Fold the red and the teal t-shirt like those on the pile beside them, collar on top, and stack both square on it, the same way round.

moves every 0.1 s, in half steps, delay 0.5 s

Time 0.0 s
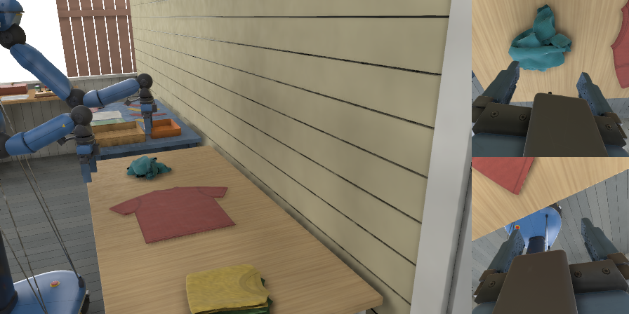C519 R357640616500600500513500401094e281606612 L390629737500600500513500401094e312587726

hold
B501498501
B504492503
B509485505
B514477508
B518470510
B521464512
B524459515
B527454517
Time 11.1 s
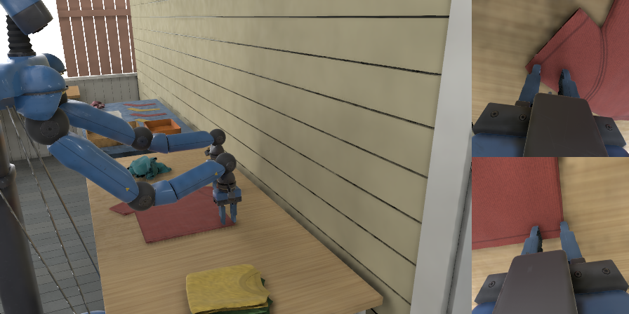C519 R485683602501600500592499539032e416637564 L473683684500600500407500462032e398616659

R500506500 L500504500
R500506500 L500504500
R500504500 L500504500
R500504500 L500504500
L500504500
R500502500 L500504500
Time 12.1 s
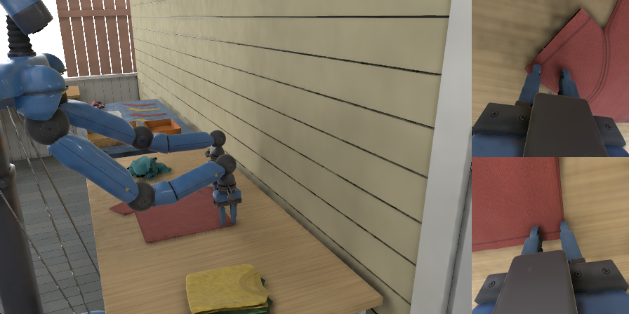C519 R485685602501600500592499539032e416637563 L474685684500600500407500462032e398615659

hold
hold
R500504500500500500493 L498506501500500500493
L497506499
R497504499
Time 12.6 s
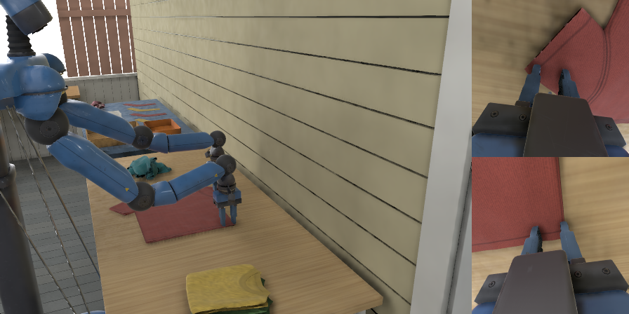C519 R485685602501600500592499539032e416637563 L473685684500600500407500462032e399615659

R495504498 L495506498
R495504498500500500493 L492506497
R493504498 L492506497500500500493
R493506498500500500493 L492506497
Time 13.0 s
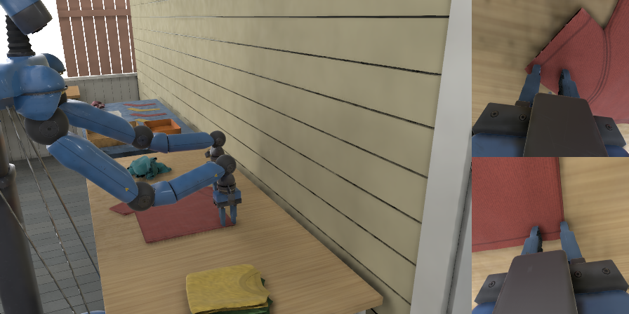C519 R485685602501600500592499539032e416637563 L473685684500600500407500462032e398615659

R492506497 L492506497498500501493
R494506496501500502496 L490508497
R494506496 L492508497501500502496
R495506498498500501497
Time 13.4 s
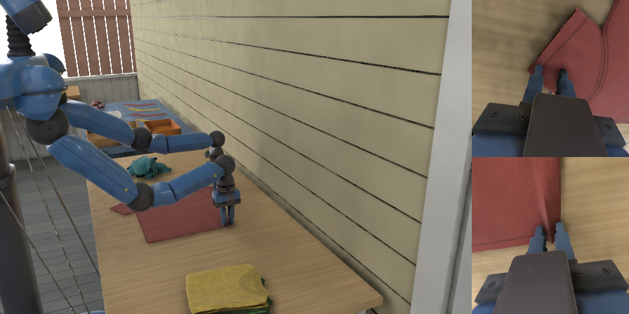C519 R484685602501600500592499539018e415638563 L473685683500600500407500462019e397618659

L497508499500500500497
hold
hold
L497506499
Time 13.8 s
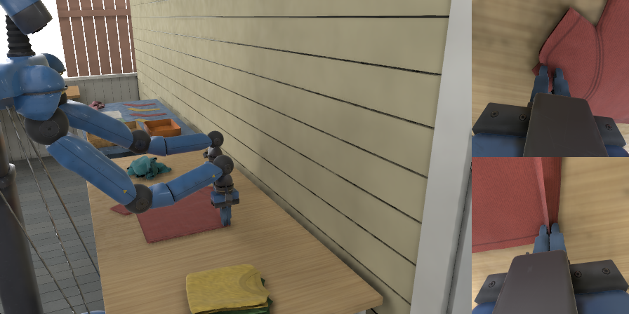C519 R483685602501600501592499539005e414639562 L471685683501600500408500462006e395620658

hold
hold
hold
R497504499502502499500 L497498499500500500500
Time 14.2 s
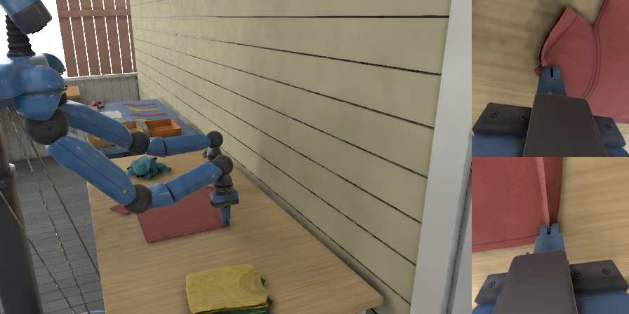C519 R482685601501600500592499539004e414639563 L471685683501600500408501462002e395621658

R497500499503502497500 L495486498501500497500
R497494497503500492500 L492472497503500492500
R495490498505500490500 L490460497505500490500
R495486498506500489500 L485458495505500490500
R494486496506500487500 L482458492504500488500
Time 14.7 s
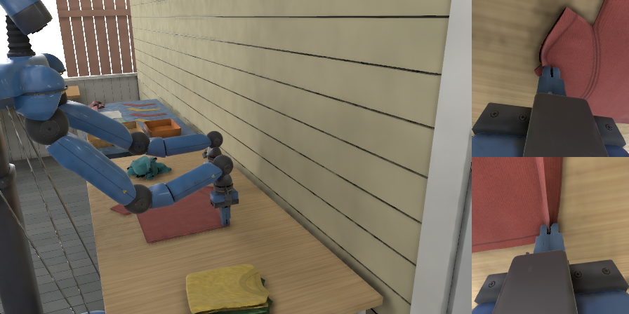C519 R482685601501600500592499539004e413640562 L471685683501600500408501462002e394621658

R494486496504500488500 L479462491504500488500
R493486498505500490500 L477466490505500490500
R492488497505502490500 L472470489505500492500
R492490497505502490500 L470472488505500490500
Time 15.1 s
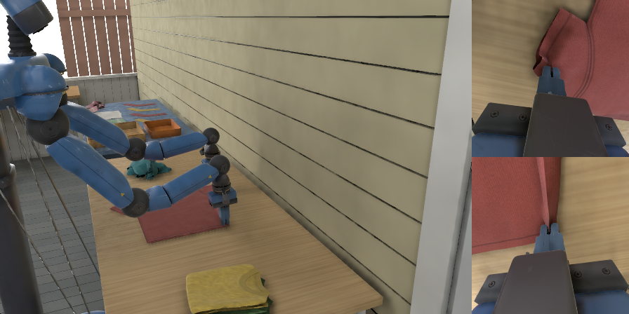C519 R482683601507600503592492538004e409643560 L469678682507600503408507462002e388629656

R490490495505500490500 L470474488505500490500
R490488495505500490500 L469476486505500490500
R490492495505500490500 L466480485503500490500
R490492497505500490500 L464482484503500492500
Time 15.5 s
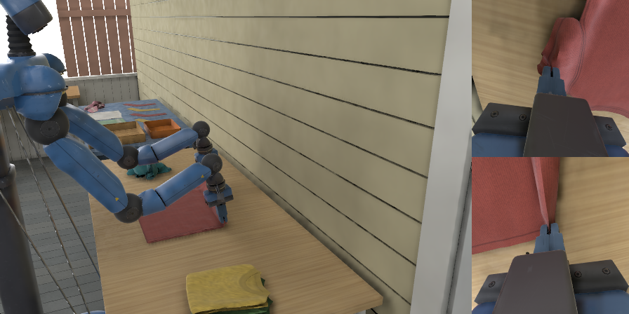C519 R480680601516599507591483537004e404646558 L464670680516599506409517463002e381637653

R488492496505500490500 L464484484505500492500
R488494496503500490500 L464486484505500490500
R490494495503500490500 L462490485503500490500
R489494494505500490500 L462492485503500490500
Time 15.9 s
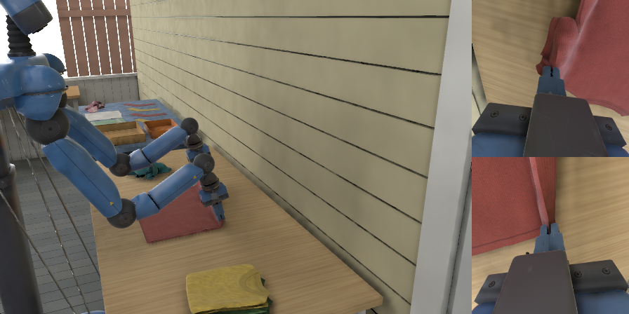C519 R478678600523597510590474536004e399650555 L457664677524597510411526463002e373643650

R490496495505500490500 L462496485505500490500
R490500495505500490500 L462500485505500492500
R487500494504500488500 L462502485503500492500
R488498496505500490500 L462502485503500490500
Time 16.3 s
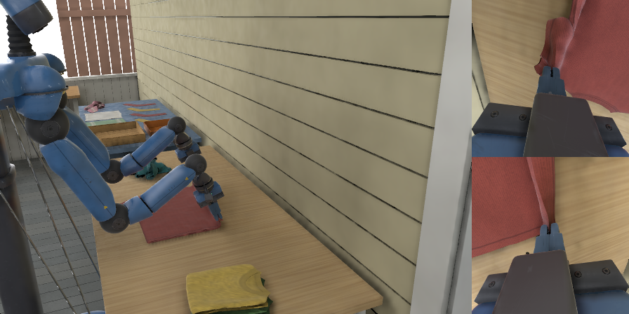C519 R476676599531594513587467535004e394652553 L449661673531594513413534464002e365649647

R492498497503500492500 L470504488503500492500
R494500496502500495500 L479504491502500495500
R497500499 L490502495501500497500
hold
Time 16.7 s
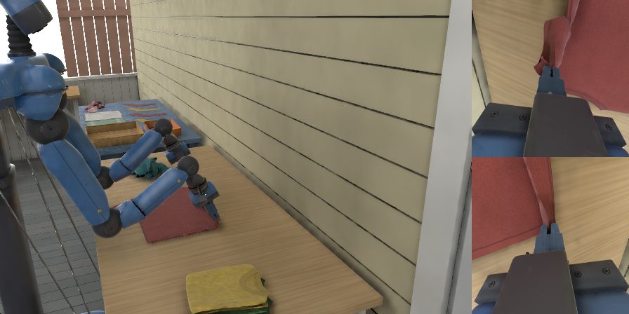C519 R473676598538591516584459534004e388655549 L440660670538591516416541465002e354654643

hold
hold
hold
hold
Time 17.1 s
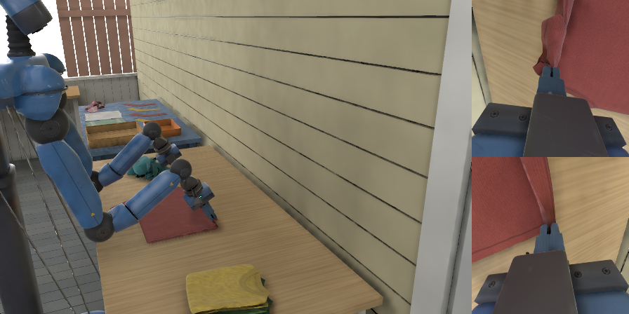C519 R471676597543589518582453533004e384656547 L434661668543589517418546466002e347656641

hold
R500500500501500497500 L499500498
R497500499500500496500 L492502497501500497500
R495500498502500493500 L482504492503500492500
R490498497503500490500 L472508487505500490500
R488498496504500488500 L466514485504500488500
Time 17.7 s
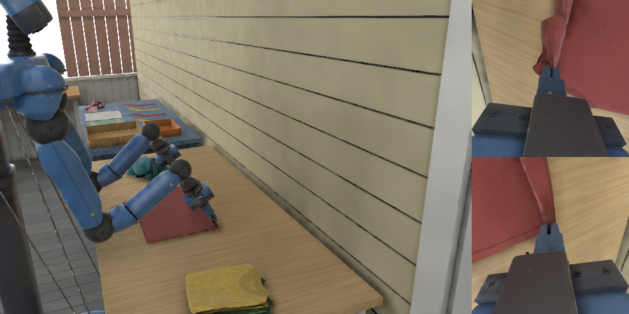C519 R471676597543589518582454533004e384656547 L434661668543589517418546466002e347656641

R490500495506500487500 L464518486506500487500
R492502497506500487500 L467522487506500487500
R492506497506500487500 L472526487506500487500
R492508497506500487500 L474530489504500488500
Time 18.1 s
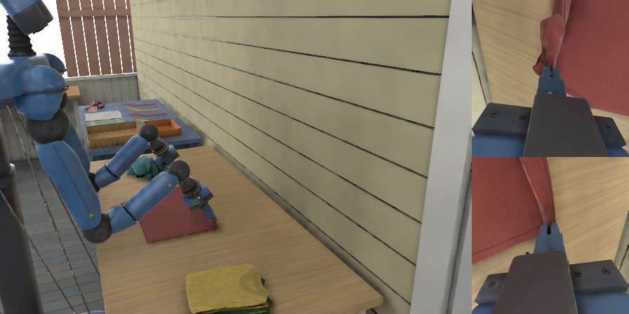C519 R471676597545587519581451533004e383656546 L432661667545587518419548467002e343657640

R492510497504500488500 L477534490504500488500
R495512498504500488500 L480536493506500487500
R495512498506500487500 L485540495506500487500
R495512498506500489500 L487540494505500490500
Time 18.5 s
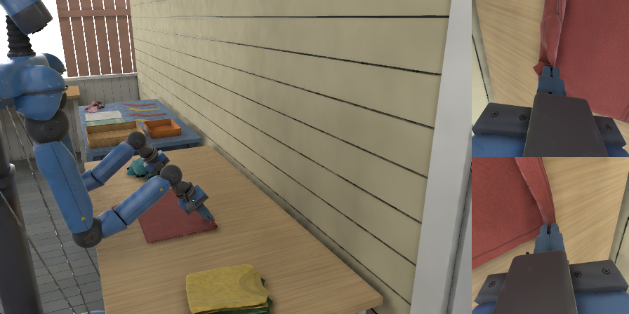C519 R469676596554581522575442531004e374658541 L424666663554581522425558469002e323659635

R497512499505500492500 L492532497503500492500
R500510500502500493500 L495522498503500492500
R500504500500500496500 L497510499
L500504500
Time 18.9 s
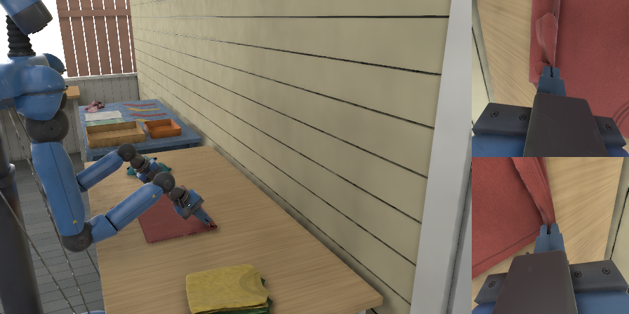C519 R467679595561575525569434529004e367659537 L419674661561575525431566471002e308658632

hold
hold
hold
hold
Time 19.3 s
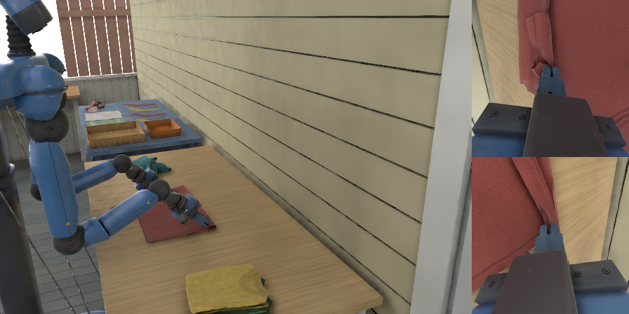C519 R467681595565571527565429527004e365659535 L418680661566571527435571473002e303656631

hold
hold
hold
hold
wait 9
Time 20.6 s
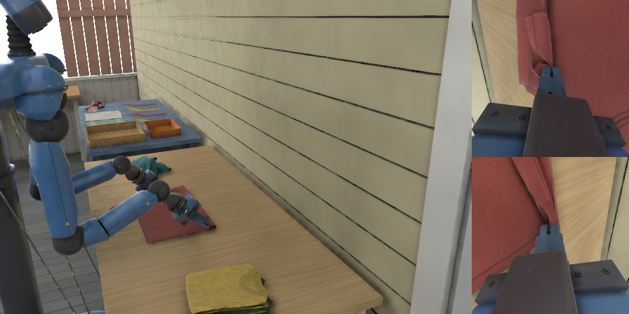C519 R467681595566570527565429527004e364659535 L418681661566570527435571473002e302656631

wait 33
L508492503499500503500
L516484507498500505500
L523478510497500508500
L528474513497500510500
L531472514495500510500
L531472514495500510500
L533474513495500510500
L536476514495500510500
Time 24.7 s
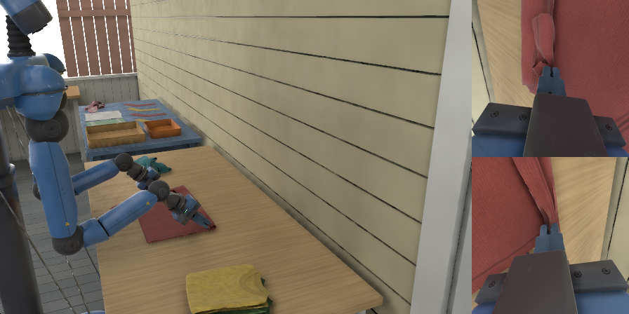C519 R467681595566570527565429527004e364659535 L421678662563573526432568472002e309658632

L536480516495500510500
L538482515496500512500
L538486515496500512500
L539490517495500510500
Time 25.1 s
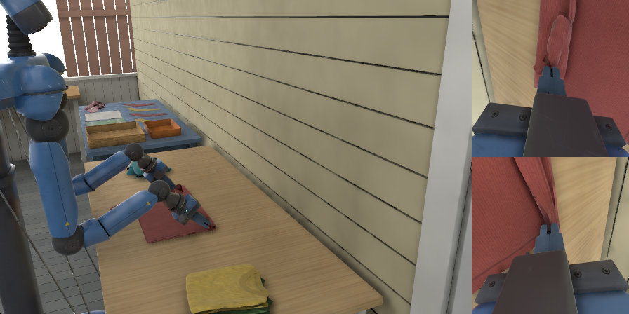C519 R467681595566570527565429527004e364659535 L428672665557579523427562470002e324659635

L541494518495500510500
L543496517495500510500
L541496516495500510500
L541496516495500510500
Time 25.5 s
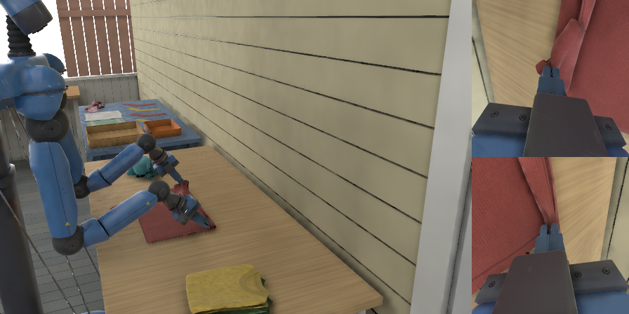C519 R467681595566570527565429527004e364659535 L437668669550584520422554468002e340658639

L538494515496500512500
L531492514494500513500
L505484502498500505500
L477478490502500495500
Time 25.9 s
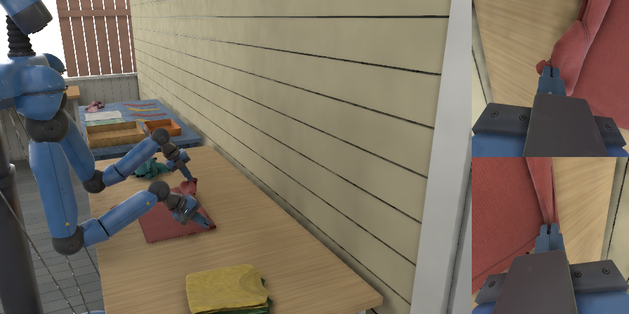C519 R467681595566570527565429527004e364659535 L446667673543589517418546466002e354654643

L462482485503500490500
L457490484503500492500
L459502484505500490500
L464516484506500487500
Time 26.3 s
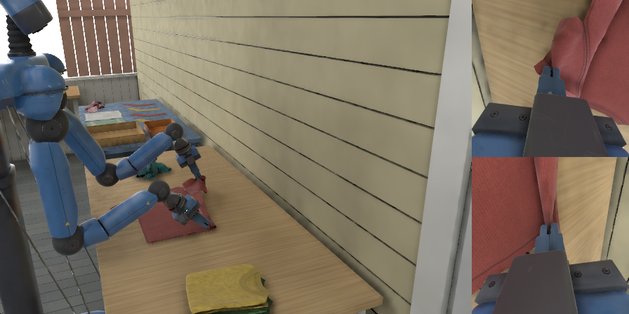C519 R467681595566570527565429527004e364659535 L452665675536592515415539465002e363649646

L466522485506500487500
L467524487505500490500
L467528487505500490500
L469528486504500488500
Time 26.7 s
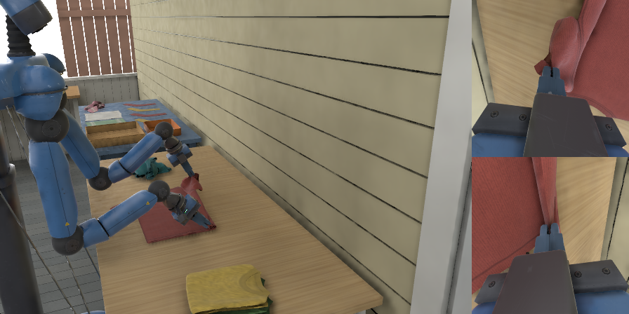C519 R467681595566570527565429527004e364659535 L443663671543589517418546466002e353654643

L469526486504500488500
L466526485505500490500
L466526485506500489500
L467524487506500487500
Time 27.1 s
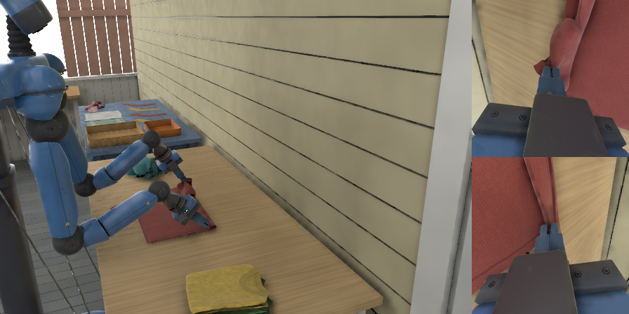C519 R467681595566570527565429527004e364659535 L436668668551584521423555468002e338658638

L467524487504500488500
L467524487504500488500
L474520489505500490500
L482514492
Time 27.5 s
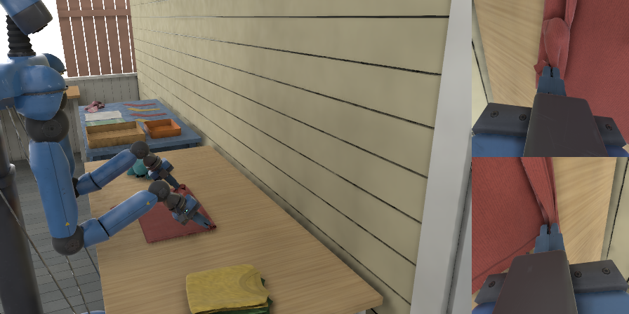C519 R467681595566570527565429527004e364659535 L428675665558578524428562471002e322659634

L490508495501500497500
hold
hold
hold
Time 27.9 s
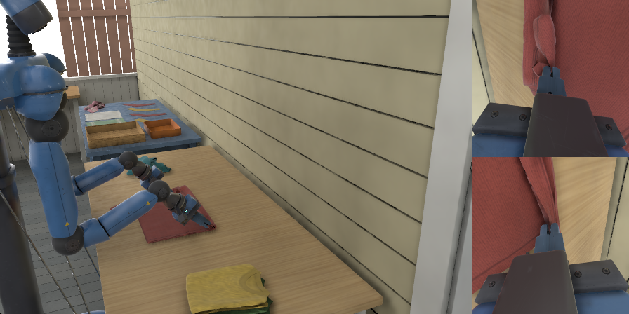C519 R467681595566570527565429527004e364659535 L421680662564572526434570473002e308658632

R500498500500500500518 L500500500500500500520
R497496499 L498498501
R495492498 L495494498
R488492496 L489494494
R483494494501500502500 L484494493
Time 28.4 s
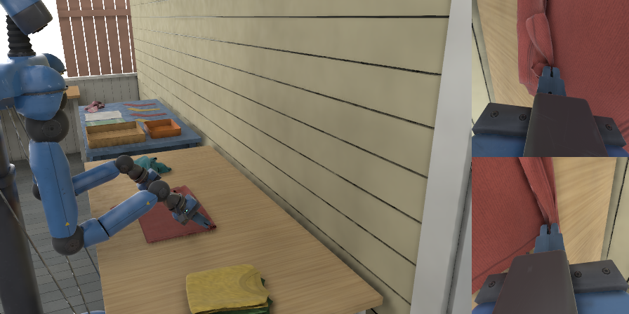C519 R467681595566570527565429527004e364659535 L420681662565571527434571473002e305657631

R482494492 L480494493
R482494492 L480494493
R480492493499500503500 L482492492499498503500
R482490492496500506500 L482490492498500507500
